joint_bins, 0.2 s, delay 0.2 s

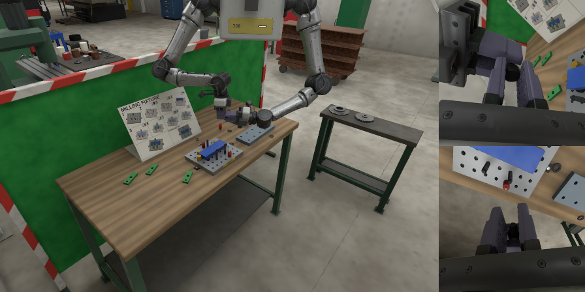R joints 28 33 -69 118 37 -96 -17, 320 -107 1132, 0 0 -100, -100 0 0, 18. L joints 15 22 -65 87 137 -36 -20, 320 -73 1128, 0 -100 0, -14 0 -99, 18. Torso joints 727. Base. Camera 1450 66 1739, -81 -13 -57, -16 99 -1

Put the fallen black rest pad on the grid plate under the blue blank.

128 128 128 128 128 128 128 66 127 131 129 129 128 126 128 0 128 128 128 128
